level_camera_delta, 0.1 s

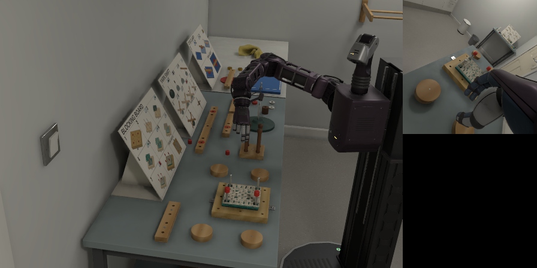R 187 836 1675, 0 100 0, -2 0 -100, 30, tips 13 18 105, 20 61 105, 5 61 106, -8 34 56, -18 33 50. Base. Camera 991, 1 44 90, 100 -3 0

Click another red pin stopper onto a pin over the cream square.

R470506547501496500500t500500500i500500500m500501500l500500500 B500500500
